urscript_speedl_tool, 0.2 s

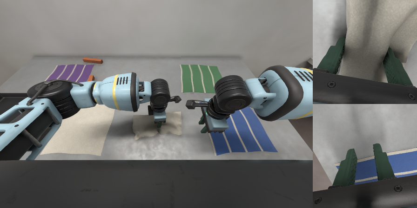R 193 423 182, 0 100 -1, 0 1 100, 27. L 8 494 250, -1 100 0, 12 0 -99, 58. Base. Head 0 55. Camera 1312, 0 82 57, 100 0 0

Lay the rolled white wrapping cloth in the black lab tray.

speedl(in_tool([0.000, 0.000, 0.000, 0.00, 0.00, 0.00]), a=5) # right
rq_move(191) # right
speedl(in_tool([0.000, 0.000, 0.000, 0.00, 0.00, 0.00]), a=5) # left
rq_move(130) # left
set_base([0.000, 0.000, 0.00])
set_head([0.00, 0.00])
